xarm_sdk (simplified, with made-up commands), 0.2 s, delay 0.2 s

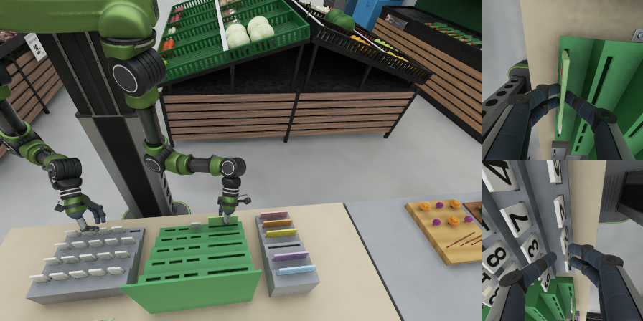R 301 -14 920, 14 26 -95, -99 2 -14, 17, tips 0 -18 145, 12 17 147, -12 17 147. L 300 461 909, 1 -17 -98, 100 0 1, 2, tips 0 9 145, 12 -10 146, -12 -10 146. Base. Camera 763 442 1730, -68 11 -72, 10 99 5
right.set_servo_cartesian([300.6, -13.7, 920.1, -171.4, 15.2, -88.8])
right.set_gripper_position(118)
right.move_thumb(0.0, -17.7, 145.1)
right.move_index(11.5, 16.8, 146.7)
right.move_middle(-11.5, 17.0, 146.7)
left.set_servo_cartesian([300.3, 461.2, 908.9, 179.2, 10.0, 90.2])
left.set_gripper_position(11)
left.move_thumb(0.0, 8.6, 145.3)
left.move_index(11.5, -10.4, 146.4)
left.move_middle(-11.5, -10.0, 146.2)
base.move(0.0, 0.0, 0.0)

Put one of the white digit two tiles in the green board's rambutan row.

right.set_servo_cartesian([300.7, -14.2, 917.1, -171.4, 15.1, -88.9])
right.set_gripper_position(116)
right.move_thumb(0.0, -17.7, 145.0)
right.move_index(11.5, 16.9, 146.7)
right.move_middle(-11.5, 17.1, 146.7)
left.set_servo_cartesian([300.9, 461.4, 907.4, 179.3, 10.1, 90.2])
left.set_gripper_position(0)
left.move_thumb(0.0, 1.3, 141.9)
left.move_index(11.5, -4.1, 144.1)
left.move_middle(-11.5, -3.3, 143.4)
